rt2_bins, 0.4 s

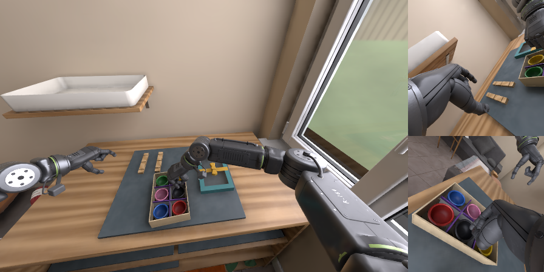R 475 50 79, 0 0 -100, -2 100 0, 0, tips 18 37 68, 15 39 104, 5 37 63, -9 34 55, -18 33 50. L 533 296 183, 41 -24 -88, -71 53 -47, 37, tips 13 -6 105, 13 -72 106, 5 -37 62, -8 -34 56, -18 -33 50. Base. Camera 141 -10 554, 81 -11 -58, -13 -99 0

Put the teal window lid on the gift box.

0 135 116 129 128 117 128 255 128 128 128 128 128 128 128 128 128 128 128 128 128 128 128 128 128 128 128 128 128 140 128 128 128 128 128 128 128 128 128 128 128 128 128 128 128 128 128 128
